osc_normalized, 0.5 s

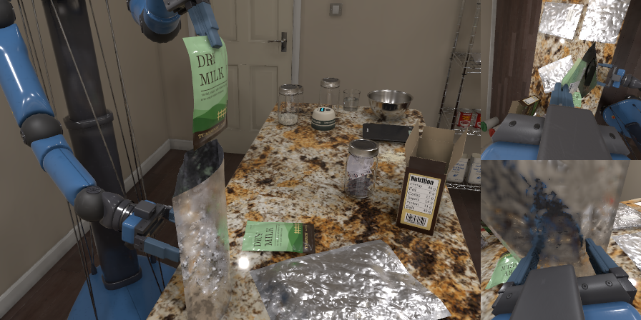R 778 28 1083, 72 66 -21, 68 -74 0, 94. L 790 110 1474, 49 9 -86, -62 -66 -42, 2. Camera 1427 -189 1601, -78 43 -45, 49 87 -3

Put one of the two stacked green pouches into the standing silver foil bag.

[0.000, 0.000, 0.000, 0.000, 0.000, 0.000, -1.00, 0.108, -0.291, 0.012, 0.000, 0.000, 0.000, 0.97]
